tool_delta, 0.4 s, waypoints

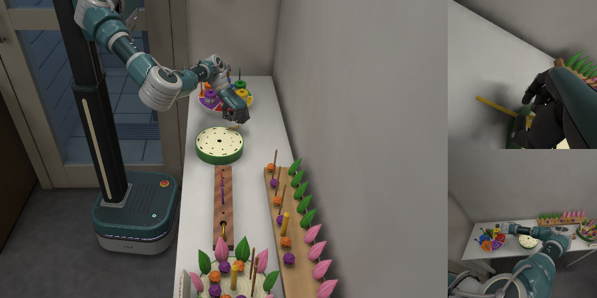R 53 792 1096, -7 98 -16, 90 0 -44, 8, tips 17 30 106, 18 63 108, 6 44 74, -10 40 66, -21 39 60. Base. Camera 841, 1 64 77, 100 -2 0

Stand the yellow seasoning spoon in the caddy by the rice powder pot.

R502499523500500500499t500500500i500500500m500500501r500500500l500500500
